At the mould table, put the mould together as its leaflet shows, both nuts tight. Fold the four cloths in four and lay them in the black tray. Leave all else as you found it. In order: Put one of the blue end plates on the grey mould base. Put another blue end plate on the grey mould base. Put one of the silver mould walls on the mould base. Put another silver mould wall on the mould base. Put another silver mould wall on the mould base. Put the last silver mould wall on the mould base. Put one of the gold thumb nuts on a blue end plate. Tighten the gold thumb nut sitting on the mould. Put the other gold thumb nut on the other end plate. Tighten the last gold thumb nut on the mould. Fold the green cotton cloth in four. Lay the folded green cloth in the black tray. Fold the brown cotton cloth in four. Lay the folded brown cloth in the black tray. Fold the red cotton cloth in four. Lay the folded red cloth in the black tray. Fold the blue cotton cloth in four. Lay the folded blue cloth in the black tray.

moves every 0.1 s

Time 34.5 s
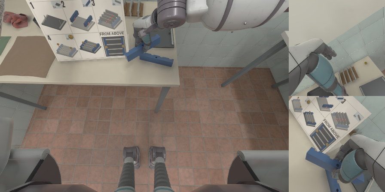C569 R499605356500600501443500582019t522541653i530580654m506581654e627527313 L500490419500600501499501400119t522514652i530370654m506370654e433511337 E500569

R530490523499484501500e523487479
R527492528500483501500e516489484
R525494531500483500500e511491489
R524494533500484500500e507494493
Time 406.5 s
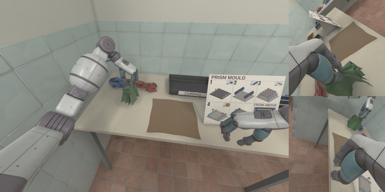C540 R591606308500600500415500553024t522536653i530580654m506581654e670544199 L479600401501599511401499516000t521459654i534440654m506436655e410600316 E506540

L534483505
L532484504
L527486504501500499500
L524489503
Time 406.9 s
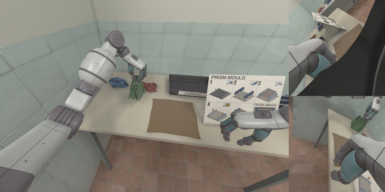C540 R591606308500600500415500553024t522536653i530580654m506581654e670544199 L491594402501599512401499516000t521459654i535440654m506436655e418596321 E506540

L518491503
L514493502501500500500
L507496501
hold
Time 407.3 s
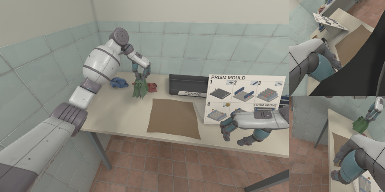C540 R591606308500600500415500553024t522536653i530580654m506581654e670544199 L496592403501599513401499516000t521459654i535440654m506436655e422594323 E506540

hold
L500500500
hold
hold
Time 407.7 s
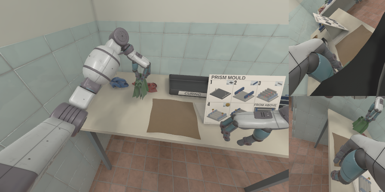C540 R591606308500600500415500553024t522536653i530580654m506581654e670545199 L496592403501599513401499516000t521459654i534440654m506436655e422594323 E506540

hold
hold
hold
hold
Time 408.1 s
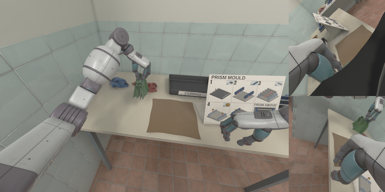C540 R591606308500600500415500553024t522536653i530580654m506581654e670545199 L496592403501599513401499516000t521459654i534440654m506436655e422594323 E506540

hold
hold
hold
hold
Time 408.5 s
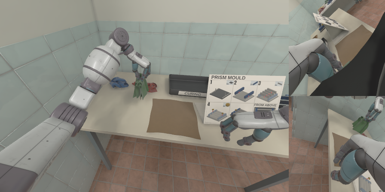C540 R591606308500600500415500553024t522536653i530580654m506581655e670545199 L496592403501599513401499516000t521459654i534440654m506436655e422594323 E506540

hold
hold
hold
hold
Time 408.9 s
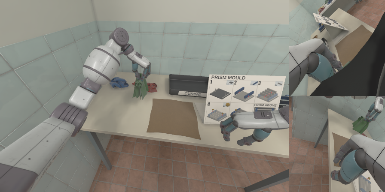C540 R591606308500600500415500553024t522536653i530580654m506581655e670545199 L496592403501599513401499516000t521459654i534440654m506436655e422594323 E506540

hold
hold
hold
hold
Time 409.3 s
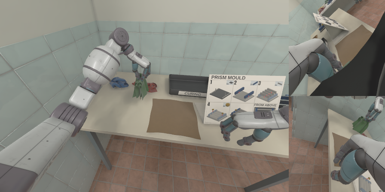C540 R591606308500600500415500553024t522536653i530580654m506581654e670545199 L496592403501599513401499516000t521459654i534440654m506436655e422594323 E506540

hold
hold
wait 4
B503497500
B507492500
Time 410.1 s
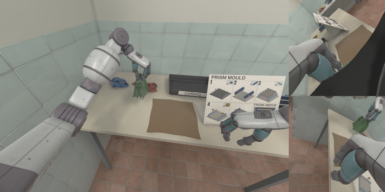C540 R591606308500600500415500553024t522536653i530580654m506581655e670545199 L496592403502599513401499516000t521459654i534440654m506436655e422594323 E506540

B513485500
B518479500
B522474500
B526470500
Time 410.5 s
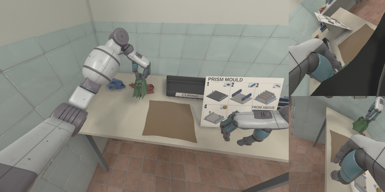C540 R591606308500600501415500553024t522536653i530580654m506581655e670545199 L496592403502599513401499516000t521459654i534440654m506436655e422594323 E506540

B529467500
B532464500
B534462499
B535461499
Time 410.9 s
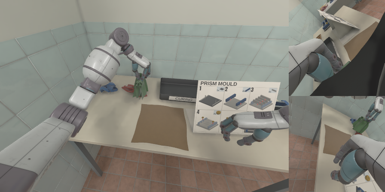C540 R591606308500600501415500553024t522536653i530580654m506581655e670545199 L496592403502599513401499516000t521459654i534440654m506436655e422594323 E506540

B534461499
B533462500
B532464500
B529467500
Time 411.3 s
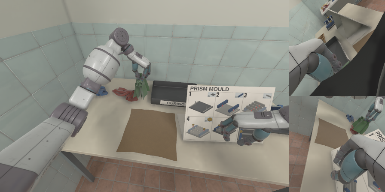C540 R590606308500600500415500553024t522536653i530580654m506581654e670545199 L496592403501599513401499516000t521459654i534440654m506436655e422594323 E506540

B526470500
B522474500
B518479500
B513485499
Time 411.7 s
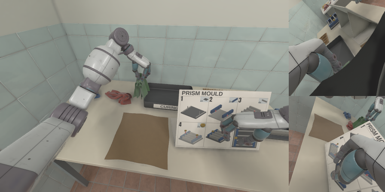C540 R590607308500600500415500553024t522536653i530580654m506581654e669544198 L496592403501599513401499516000t521459654i534440654m506436655e421594322 E506540

B508491499
hold
hold
hold
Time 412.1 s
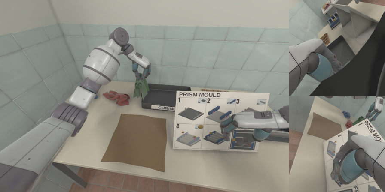C540 R591606308500600500415500553024t522536653i530580654m506581655e670544198 L496592403501599513401499516000t521459654i534440654m506436655e422594323 E506540

hold
hold
hold
hold
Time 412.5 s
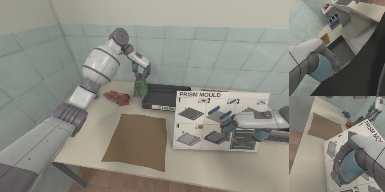C540 R591606308500600500415500553024t522536653i530580654m506581655e670544198 L496592403501599513401499516000t521459654i534440654m506436655e422594323 E506540

hold
hold
hold
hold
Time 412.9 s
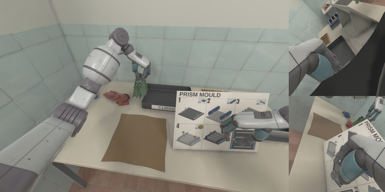C540 R591606308500600500415500553024t522536653i530580654m506581654e670545199 L496592403501599513401499516000t521459654i534440654m506436655e422594323 E506540

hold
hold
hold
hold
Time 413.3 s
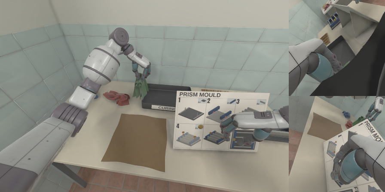C540 R591606308500600500415500553024t522536653i530580654m506581654e670545199 L496592403501599513401499516000t521459654i534440654m506436655e422594323 E506540

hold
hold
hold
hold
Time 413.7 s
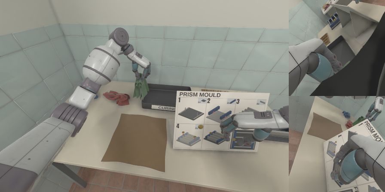C540 R591606308500600500415500553024t522536653i530580654m506581654e670545199 L496592403501599513401499516000t521459654i534440654m506436655e422594323 E506540

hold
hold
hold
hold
